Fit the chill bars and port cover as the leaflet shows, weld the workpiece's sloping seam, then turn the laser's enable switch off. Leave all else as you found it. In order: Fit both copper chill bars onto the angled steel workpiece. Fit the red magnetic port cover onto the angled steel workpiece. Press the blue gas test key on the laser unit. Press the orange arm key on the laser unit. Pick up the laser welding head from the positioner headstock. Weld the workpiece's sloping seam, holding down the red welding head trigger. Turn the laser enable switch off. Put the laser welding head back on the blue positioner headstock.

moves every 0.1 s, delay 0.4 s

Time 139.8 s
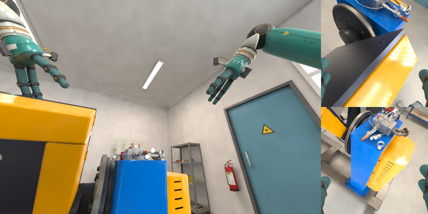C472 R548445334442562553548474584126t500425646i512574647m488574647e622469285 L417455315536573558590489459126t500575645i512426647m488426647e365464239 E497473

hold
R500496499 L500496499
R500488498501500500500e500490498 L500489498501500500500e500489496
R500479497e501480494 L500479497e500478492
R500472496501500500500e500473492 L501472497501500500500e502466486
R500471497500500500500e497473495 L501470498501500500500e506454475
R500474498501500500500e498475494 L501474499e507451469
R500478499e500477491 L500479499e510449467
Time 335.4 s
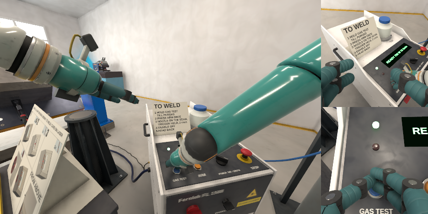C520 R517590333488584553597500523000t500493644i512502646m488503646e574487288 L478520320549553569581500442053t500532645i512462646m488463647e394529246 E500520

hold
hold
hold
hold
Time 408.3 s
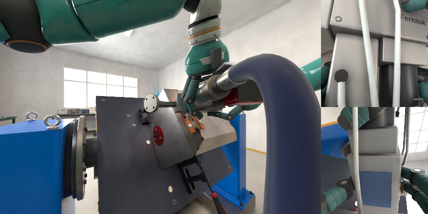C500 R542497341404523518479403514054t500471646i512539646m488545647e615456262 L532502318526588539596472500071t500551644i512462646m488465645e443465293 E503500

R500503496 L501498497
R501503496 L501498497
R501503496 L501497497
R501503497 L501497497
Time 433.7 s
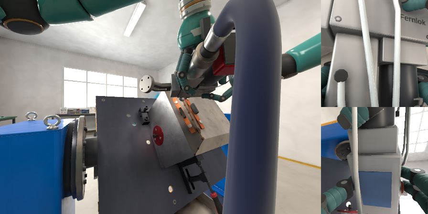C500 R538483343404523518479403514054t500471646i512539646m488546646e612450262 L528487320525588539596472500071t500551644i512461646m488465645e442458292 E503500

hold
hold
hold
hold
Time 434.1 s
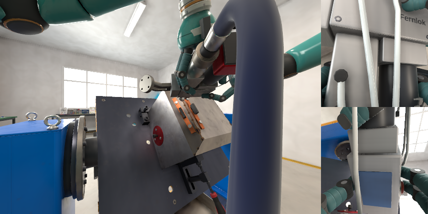C500 R538483343404523518479403514054t500471646i512539646m488546646e612450262 L528487320526588539596472500071t500551644i512461646m488465645e442458292 E503500

hold
hold
hold
hold
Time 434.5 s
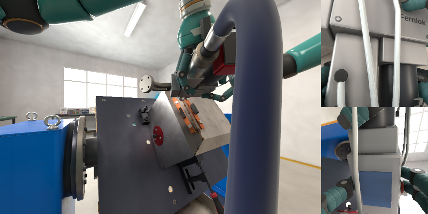C500 R538482343404523518479403514054t500471646i512539646m488546646e612450262 L528487320526588539596472500071t500551644i512461646m488465645e442458292 E503500

Rt500497500i500487501m500511500
Rt500496499i500489501m500516498
Rt500496499m500518498
Rt500502498i500491500m500509499
R500500498t500508498i500491500m500499501
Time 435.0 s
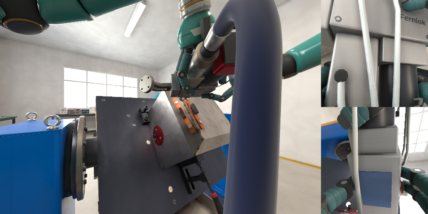C500 R538483343404523518479403514054t500471646i512539646m488546646e612450262 L528487320526588539596472500071t500551644i512461646m488465645e442458292 E503500

Rt500514498i500491500m500494501
Rt500518498i500490500m500494501
hold
hold
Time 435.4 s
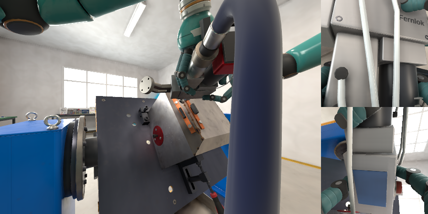C500 R538482343404522518480403514068t500463645i512535648m488562645e612450262 L528487320526589539596472500071t500551644i512461646m488465645e442458292 E503500

Rt500513497i500486499
Rm500499500
hold
Ri500486500 L500493497
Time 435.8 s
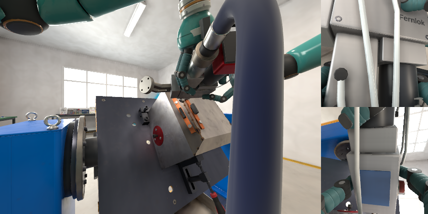C500 R538483343404522519480403514061t500469646i512538649m488557646e613450262 L528487320526588539596472500071t500551644i512461646m488465645e442458292 E503500

R500495496 L501490495
R501491493500499499500 L502486491
R503486490 L504480487501499502500
R504483488500498499500 L506477485501498502500
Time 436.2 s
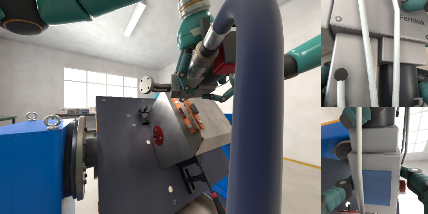C500 R538483343404522518480403513061t500469646i512539649m488556646e613450262 L528487320526588539596471500071t500551644i512461646m488465645e442458292 E503500

R504480488500498499500 L506474485500498503500
R503478489500498499500 L505472486500498503500
R501474491500498499500 L503468488
R498470493500498499500 L501464490501499502500
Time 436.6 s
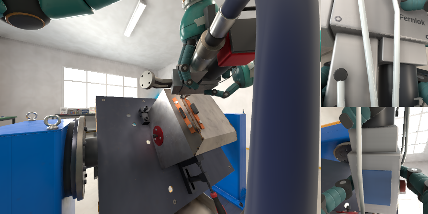C500 R539478340404522517480403513061t500469646i512539650m488556646e614448260 L530483317526588540596471502071t500551644i512461646m488465645e443456291 E503500

R495470495500498499500 L498464491500498502500
R492474496500498499500e493487499 L494468492500498502500e504488494
R485483497501499499500e492489501 L486477494e494493497
R478491498e492492504 L479485496502500503500e481490496
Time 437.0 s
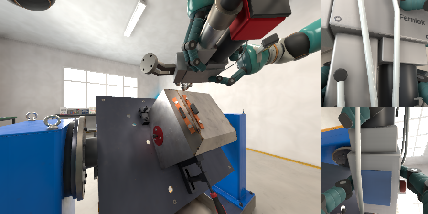C500 R541468336404522514479403512061t500469646i512539650m488556646e615444256 L532473313524588540596472504071t500551644i512461646m488465645e447449289 E503500

R471497500501500499500 L472492498e469489495
R467502500502500499500 L467497498502500502500e466495497
R465506500 L465500499e465503499
R466507500501500499500 L466501499501500502500e468506499
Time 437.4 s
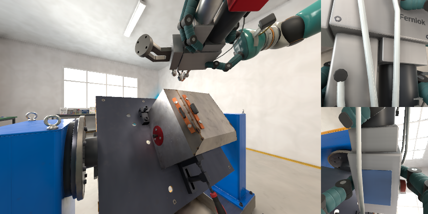C500 R536459334403522512479403511061t500469646i512539650m488556646e613440255 L528463311524588541595471507071t500551644i512461646m488465645e447445288 E503500

R466506501502500499500 L467500499502500503500e467505497
R466506500 L467500499e467504495
R467507500502500499500 L466501499502501503500e467506494
R466506500 L466500500502500502500e467506492
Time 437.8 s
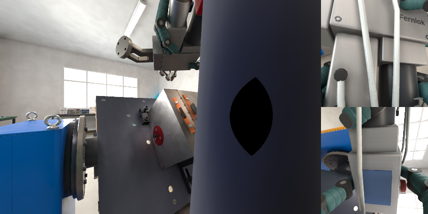C500 R522460335403522512479403510060t500470646i512540650m488556646e609438259 L514465312524587543595470507071t500551644i512461646m488465645e433444287 E503500

R466506500501500499500 L466501500e469506491
R466507500502500499500 L467501500501500503500e468505489
R467506500 L467501500502500503500e467505487
R467506500 L467500500e468506486
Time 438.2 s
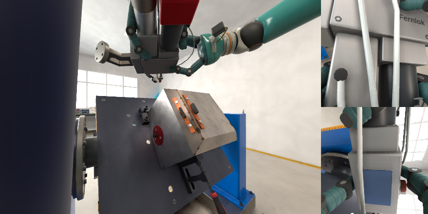C500 R507463335403522512479403507060t500470646i512540650m488556646e603438264 L499468312524586545595470506071t500551644i512461646m488465645e419448286 E503500

R466506500502500499500 L466500500502500503500e470506484
R466506500 L466500500502500503500e470505482
R467506499502500499500 L467500500502500502500e470505480
R467508499 L467502500e472506480
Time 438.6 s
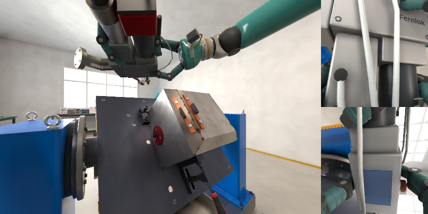C500 R493466336403522513478403506060t500470646i512540650m488556646e595439270 L485472313524585547595470506071t500551644i512461646m488465645e404452281 E503500

R467506500502499499500 L467500500502500503500e472505477
R468505500 L468499500502500503500e476507479
R474504499502500499500 L474498500e482505483
R482505499 L481498500501500503500e487503487
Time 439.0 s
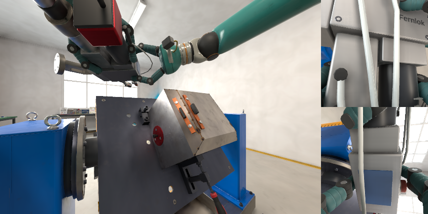C500 R478470337403522513478403504060t500470646i512540650m488556646e586441275 L470476314524584548595469505071t500551644i512461646m488465645e391456273 E503500

R491501498 L491494499e493500493
Le499498498
hold
hold
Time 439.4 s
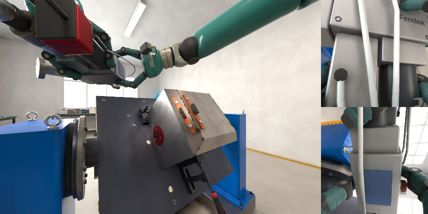C500 R465472338403522513478403502060t500470646i512540650m488556646e577444280 L458478315524583550595469505071t500551644i512461646m488465645e380460263 E503500

hold
hold
hold
hold
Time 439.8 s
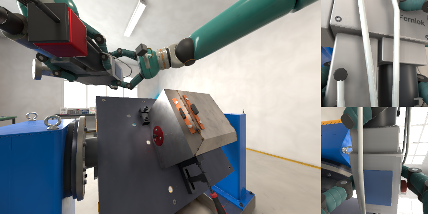C500 R464472338403522513478402502060t500470646i512540650m488556646e574445280 L456479315524583550595470505071t500551644i512461646m488465645e378461261 E503500

hold
hold
hold
hold
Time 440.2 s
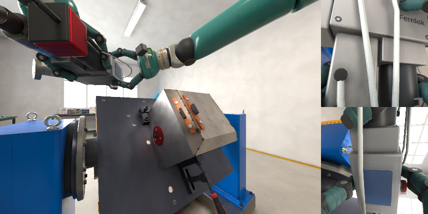C500 R464472338403522513478402502060t500470646i512540650m488556646e574445280 L456479315524583550595470505071t500551644i512461646m488465645e378461261 E503500

hold
hold
hold
hold
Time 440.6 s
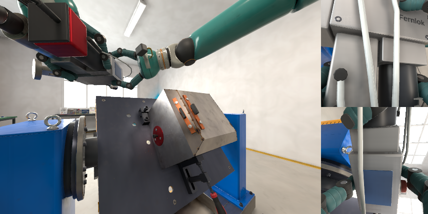C500 R464472338403522513478402502060t500470646i512540650m488556646e574445280 L456479315524583550595470505071t500551644i512461646m488465645e378461261 E503500

B499499500
B496498501
L501492498 B491496502
B487494502
B483492503
B479490504
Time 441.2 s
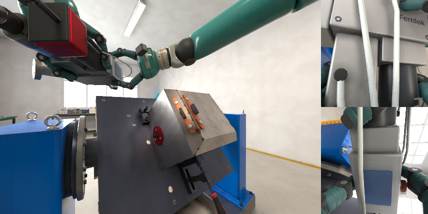C500 R464472338403522513478402502060t500470646i512540650m488556646e575445280 L456479315524583550595470505071t500551644i512461646m488465645e378461261 E503500

B474489504
B470487505
B467485506
B464483506
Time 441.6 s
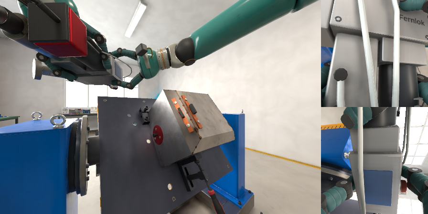C500 R464472338403522513478402502060t500470646i512540650m488556646e574445281 L456479315524583550595470505071t500551644i512461646m488465645e378461262 E503500

B460481507
B456479507
B453478508
B450477509
